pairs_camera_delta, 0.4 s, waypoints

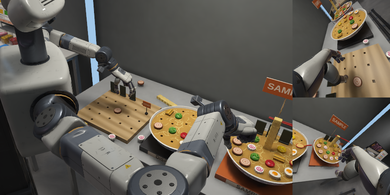R 287 142 838, 15 75 64, 85 -43 30, 35, tips 15 22 125, 24 71 125, 7 71 125, -10 40 66, -22 39 60. L -116 -24 1364, -3 83 56, -97 -15 16, 52, tips 15 -13 124, 24 -80 125, 6 -81 125, -10 -40 66, -22 -39 60. Base. Camera 888, 3 -83 -56

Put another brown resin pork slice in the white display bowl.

R: position x=+0 y=+0 z=+0 rotation rx=-0.1 ry=+0.0 rz=+0.0 grip=-1 thumb thumb_x=+0 thumb_y=+0 thumb_z=+0 index index_x=+0 index_y=-1 index_z=+0 middle middle_x=+0 middle_y=+0 middle_z=+0 ring ring_x=+0 ring_y=+0 ring_z=+0 little little_x=+0 little_y=+0 little_z=+0 | L: position x=-42 y=+60 z=+63 rotation rx=-0.1 ry=+3.8 rz=+2.7 grip=+1 thumb thumb_x=+0 thumb_y=+1 thumb_z=+0 index index_x=+0 index_y=+0 index_z=+0 ring ring_x=+0 ring_y=+0 ring_z=+0 little little_x=+0 little_y=+0 little_z=+0 | base forward=+0 left=+0 turn_left=+0.0
